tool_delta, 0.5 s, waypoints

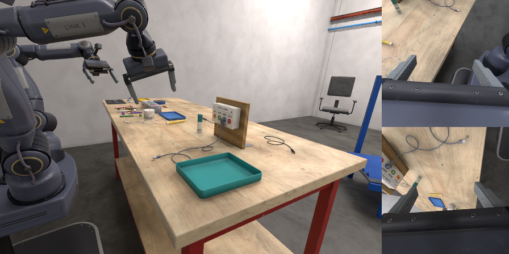R -109 69 592, 11 84 53, -90 31 -30, 110. L -419 58 957, 58 66 -49, -64 -1 -77, 110. Base. Camera 301, 1 28 96, 100 -3 0

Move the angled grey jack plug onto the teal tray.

R497424558496523427460 L500500500 B500500500
